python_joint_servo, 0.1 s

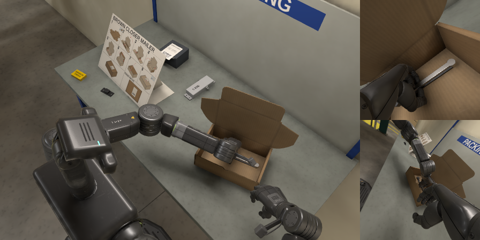R joints 62 76 -43 104 115 -76 -42, 416 -317 172, 4 10 -99, 38 92 11, 32, tips 16 25 123, 21 70 125, 4 72 125, -12 75 121, -28 77 109. L joints 79 -7 -89 60 40 -85 92, 578 -82 -2, 0 0 -100, -93 -36 0, 6, tips 18 -32 105, 19 -62 106, 6 -43 71, -10 -40 62, -21 -39 56. Torso joints 279. Base. Camera -8 -411 1107, 39 45 -80, 76 -65 0
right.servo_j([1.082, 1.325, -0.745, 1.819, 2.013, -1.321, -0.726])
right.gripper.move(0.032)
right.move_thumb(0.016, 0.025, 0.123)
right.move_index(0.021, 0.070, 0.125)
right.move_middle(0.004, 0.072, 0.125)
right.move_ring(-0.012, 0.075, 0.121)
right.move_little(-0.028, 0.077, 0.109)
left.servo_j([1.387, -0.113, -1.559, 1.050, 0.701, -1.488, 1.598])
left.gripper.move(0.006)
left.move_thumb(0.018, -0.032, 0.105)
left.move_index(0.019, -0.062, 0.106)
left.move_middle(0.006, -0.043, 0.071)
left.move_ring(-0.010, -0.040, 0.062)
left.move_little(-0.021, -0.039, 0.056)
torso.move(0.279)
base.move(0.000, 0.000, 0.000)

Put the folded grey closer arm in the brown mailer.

right.gripper.move(0.040)
right.move_thumb(0.015, 0.019, 0.125)
right.move_index(0.021, 0.074, 0.125)
right.move_middle(0.004, 0.075, 0.125)
right.move_little(-0.027, 0.077, 0.109)
left.servo_j([1.387, -0.114, -1.559, 1.048, 0.701, -1.486, 1.597])
left.gripper.move(0.017)
left.move_thumb(0.017, -0.024, 0.107)
left.move_index(0.016, -0.070, 0.109)
left.move_middle(0.006, -0.044, 0.074)
left.move_ring(-0.010, -0.040, 0.065)
left.move_little(-0.021, -0.040, 0.059)
